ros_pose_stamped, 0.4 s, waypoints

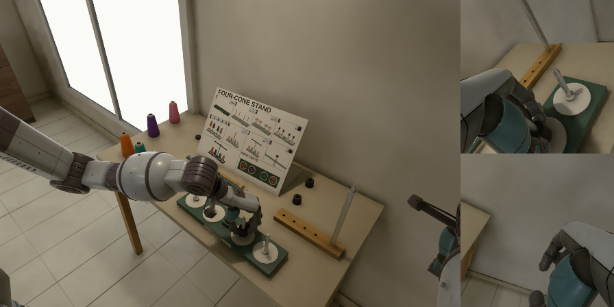R 776 -497 242, -1 -1 -100, 100 0 -1, 20, tips 24 30 133, 25 87 135, 9 54 93. L 587 -73 60, 0 -3 -100, -93 36 -1, 20, tips 21 -36 153, 34 -77 155, 9 -76 154. Base. Camera 204 -492 789, 49 62 -61, 79 -61 1
right_pose: {position: {x: 0.7763, y: -0.4968, z: 0.2424}, orientation: {x: -0.706, y: -0.708, z: 0.005, w: 0.000}}
right_gripper: {position: 0.0204}
right_thumb: {thumb_x: 0.0238, thumb_y: 0.0299, thumb_z: 0.1330}
right_index: {index_x: 0.0251, index_y: 0.0871, index_z: 0.1349}
right_middle: {middle_x: 0.0085, middle_y: 0.0543, middle_z: 0.0928}
left_pose: {position: {x: 0.5868, y: -0.0733, z: 0.0604}, orientation: {x: 0.566, y: -0.824, z: 0.013, w: 0.010}}
left_gripper: {position: 0.0204}
left_thumb: {thumb_x: 0.0213, thumb_y: -0.0358, thumb_z: 0.1533}
left_index: {index_x: 0.0338, index_y: -0.0771, index_z: 0.1548}
left_middle: {middle_x: 0.0092, middle_y: -0.0761, middle_z: 0.1544}
base: {forward: 0.0000, left: 0.0000, turn_left: 0.000}

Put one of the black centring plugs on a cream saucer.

right_gripper: {position: 0.0207}
right_thumb: {thumb_x: 0.0239, thumb_y: 0.0293, thumb_z: 0.1328}
right_index: {index_x: 0.0247, index_y: 0.0871, index_z: 0.1347}
right_middle: {middle_x: 0.0085, middle_y: 0.0542, middle_z: 0.0921}
left_pose: {position: {x: 0.5868, y: -0.0733, z: 0.0614}, orientation: {x: 0.566, y: -0.824, z: 0.014, w: 0.009}}
left_gripper: {position: 0.0229}
left_thumb: {thumb_x: 0.0213, thumb_y: -0.0347, thumb_z: 0.1533}
left_index: {index_x: 0.0339, index_y: -0.0781, index_z: 0.1548}
left_middle: {middle_x: 0.0090, middle_y: -0.0771, middle_z: 0.1544}
base: {forward: 0.0002, left: -0.0002, turn_left: 0.000}
